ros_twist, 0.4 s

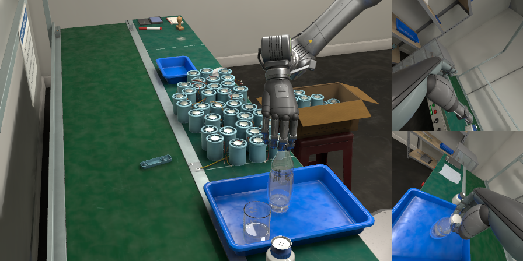R 631 -375 228, 0 0 -100, 85 52 0, 20, tips 18 36 147, 25 75 149, 4 73 149, -15 69 145, -33 72 130. L 684 377 277, 37 -92 9, -93 -37 2, 114, tips 18 13 147, 25 -124 148, 5 -124 149, -15 -125 145, -33 -123 122. Camera 1721 24 894, -75 -46 -48, -52 86 -2

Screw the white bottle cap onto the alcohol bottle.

right_twist: {linear: {x: 0.000, y: 0.002, z: -0.001}, angular: {x: 0.00, y: -0.01, z: -0.95}}
right_gripper: {position: 0.006}
right_thumb: {thumb_x: 0.000, thumb_y: 0.000, thumb_z: 0.000}
right_index: {index_x: 0.000, index_y: 0.000, index_z: 0.000}
right_middle: {middle_x: 0.000, middle_y: 0.000, middle_z: 0.000}
right_ring: {ring_x: 0.000, ring_y: 0.000, ring_z: 0.000}
right_little: {little_x: 0.000, little_y: 0.000, little_z: 0.000}
left_twist: {linear: {x: 0.000, y: 0.000, z: 0.000}, angular: {x: 0.00, y: 0.00, z: 0.00}}
left_gripper: {position: 0.114}
left_thumb: {thumb_x: 0.000, thumb_y: 0.000, thumb_z: 0.000}
left_index: {index_x: 0.000, index_y: 0.000, index_z: 0.000}
left_middle: {middle_x: 0.000, middle_y: 0.000, middle_z: 0.000}
left_ring: {ring_x: 0.000, ring_y: 0.000, ring_z: 0.000}
left_little: {little_x: 0.000, little_y: 0.000, little_z: 0.000}
